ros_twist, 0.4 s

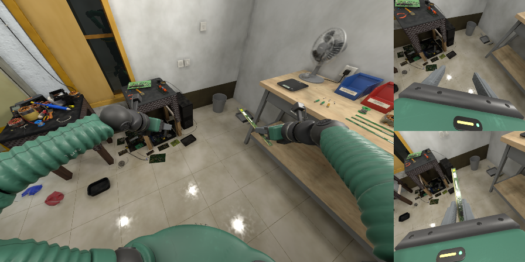R 552 -233 323, 70 25 -67, 34 -94 1, 18. L 532 223 323, 68 -10 -73, -15 -99 0, 80. Base. Head 6 46. Camera 111 13 740, 69 7 -72, 10 -99 0

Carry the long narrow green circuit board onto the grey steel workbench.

right_twist: {linear: {x: 0.000, y: 0.000, z: 0.000}, angular: {x: 0.00, y: 0.00, z: 0.00}}
right_gripper: {position: 0.000}
left_twist: {linear: {x: 0.000, y: 0.000, z: 0.000}, angular: {x: 0.00, y: 0.00, z: 0.00}}
left_gripper: {position: 0.080}
cmd_vel: {linear: {x: 0.160, y: -0.196}, angular: {z: -0.284}}
head: {pan: 0.00, tilt: 0.00}
